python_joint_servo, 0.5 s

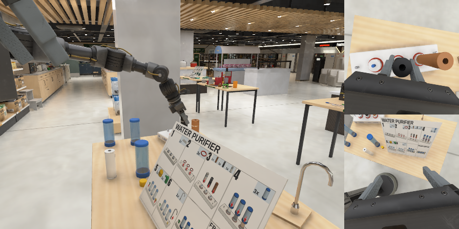R joints 104 34 -69 105 -83 14 -76, 538 -121 485, 21 46 -86, 91 -42 0, 110. L joints 74 61 -93 49 -46 -4 -72, 598 710 150, 40 22 -89, 48 -88 0, 39. Torso joints 849. Base. Camera 797 -376 480, -24 94 -26, 97 24 0
right.servo_j([1.819, 0.586, -1.213, 1.838, -1.457, 0.238, -1.335])
right.gripper.move(0.110)
left.servo_j([1.288, 1.062, -1.619, 0.860, -0.806, -0.065, -1.253])
left.gripper.move(0.039)
torso.move(0.849)
base.move(0.000, 0.000, 0.000)

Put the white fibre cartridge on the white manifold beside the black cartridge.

left.servo_j([1.293, 1.064, -1.619, 0.863, -0.811, -0.067, -1.253])
left.gripper.move(0.053)
